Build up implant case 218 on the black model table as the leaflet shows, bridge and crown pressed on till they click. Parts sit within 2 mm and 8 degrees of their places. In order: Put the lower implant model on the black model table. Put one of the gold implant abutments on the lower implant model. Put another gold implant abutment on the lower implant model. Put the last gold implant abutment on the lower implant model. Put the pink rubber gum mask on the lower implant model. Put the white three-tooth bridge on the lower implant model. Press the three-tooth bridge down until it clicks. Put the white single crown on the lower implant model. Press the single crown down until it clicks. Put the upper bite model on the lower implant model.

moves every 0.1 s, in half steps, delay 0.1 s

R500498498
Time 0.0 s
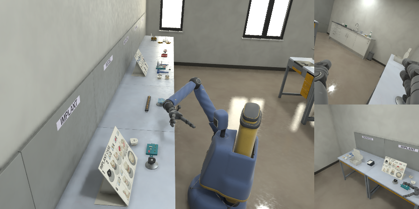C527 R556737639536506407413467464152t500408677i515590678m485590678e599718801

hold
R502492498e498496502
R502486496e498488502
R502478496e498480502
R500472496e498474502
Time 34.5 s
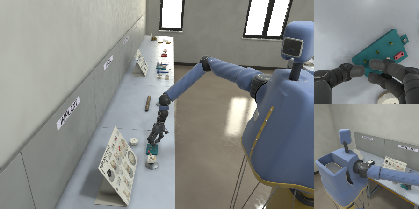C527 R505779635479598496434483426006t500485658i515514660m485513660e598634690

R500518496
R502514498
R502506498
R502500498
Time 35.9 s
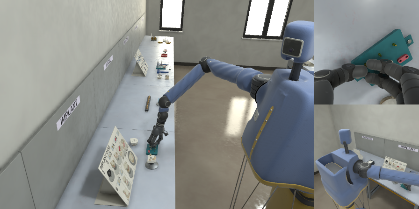C527 R505783635480598495434482427000t500490658i515508660m485508659e597636689

hold
R500494498
hold
hold
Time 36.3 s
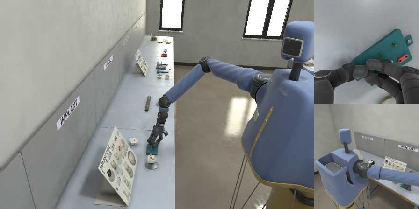C527 R505783635480598495434482427000t500491658i515508659m485507659e597636689

R502496498
Ri500499500
R502494498
hold
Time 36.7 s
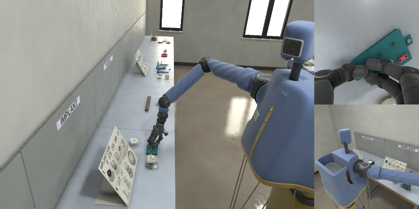C527 R505783635480598495434482427000t500491658i515508660m485507659e597636689

R502494498
R502494498
R502492498
R502490498
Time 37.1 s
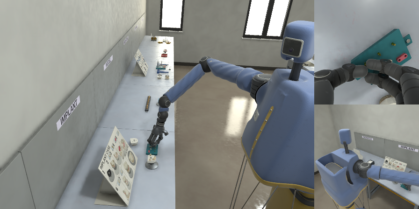C527 R505782635479598495434482427000t500491658i515508660m485507659e598636689

R502490498e494494498
R502490498
R502490496
R502490498
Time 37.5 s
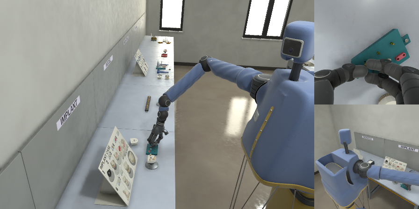C527 R505781635479598495434482427000t500491658i515508660m485507659e597634689

R502490498
hold
hold
hold
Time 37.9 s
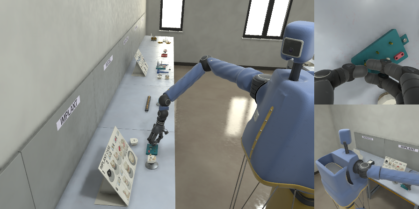C527 R505780635479598495434482427000t500491658i515508660m485507659e598634689

R502480498
R502462498
R500442494
R501432490500502500500
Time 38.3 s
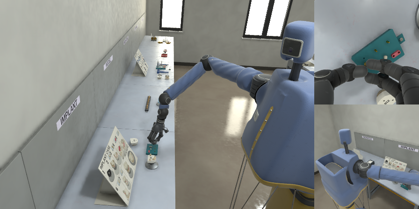C527 R505775635479598495434482427000t500491658i515508660m485507659e599633690

R496430474500504500500
R497442460500506500500e490482497
R495458441500508502500e477486492
R494474431500510502500e463492485
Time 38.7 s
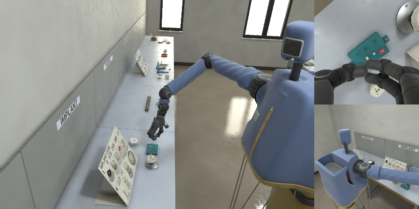C527 R504763629478598495432481429000t500491658i515508660m485507659e601629691

R492486425500512502500
R492494423498512502500
R494498423498512502500
R496498423498510502500e450504476
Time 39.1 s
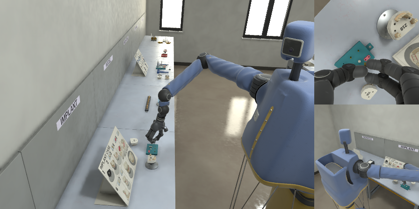C527 R502761614477597496427480435000t500491658i515508660m485507659e592628687

R494496421498510502500
R492496421498510502500
R494496425500512502500
R495500433500510502500e450506472
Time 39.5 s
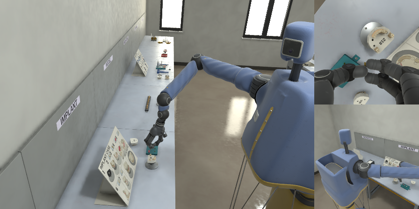C527 R501761598475597497422478441000t500491658i515508660m485507659e581629681

R496508452498506502500e466506477
R500514472498504502500e483510487
R503510490e498512498
R502500496
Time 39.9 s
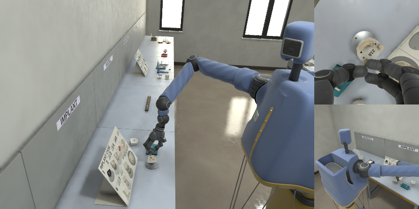C527 R500763590474597497420477445000t500491658i515508660m485507659e572630676

hold
hold
R500508496506502500500
R500516496508504503500
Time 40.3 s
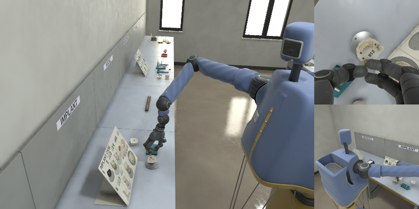C527 R500763590474596497420477445000t500491658i515508660m485507659e572631675

R500520496506504502500
R502518500
R502510498
hold
